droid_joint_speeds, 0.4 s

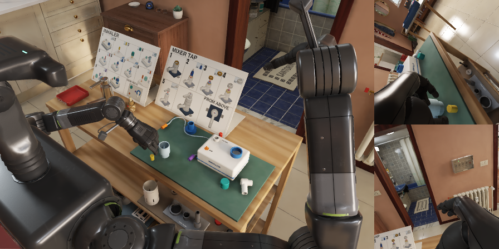R joints 97 61 -36 99 -99 83 -103, 473 -292 591, 43 70 -57, 89 -42 15, 96, tips 15 -12 123, 21 106 124, 4 106 125, -13 107 122, -28 104 102. L joints 38 48 -46 115 71 -64 -43, 416 135 74, 29 1 -96, -6 100 0, 24, tips 15 -20 124, 15 -74 125, 6 -44 75, -9 -40 66, -21 -39 60. Torso joints 335. Base. Camera -96 -452 883, 59 46 -66, 61 -79 -1

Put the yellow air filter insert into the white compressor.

[0.00, 0.00, 0.00, 0.00, 0.00, 0.00, 0.00, 0.00, 0.000, 0.000, 0.000, 0.000, 0.000, 0.000, 0.000, 0.000, 0.000, 0.000, 0.000, 0.000, 0.000, 0.000, 0.000, -0.07, -0.03, -0.04, -0.11, -0.04, 0.09, -0.10, 0.83, 0.000, -0.012, 0.001, 0.000, 0.010, 0.000, 0.000, 0.000, 0.000, 0.000, 0.000, 0.000, 0.000, 0.000, 0.000, 0.000, 0.000, 0.000, 0.000]
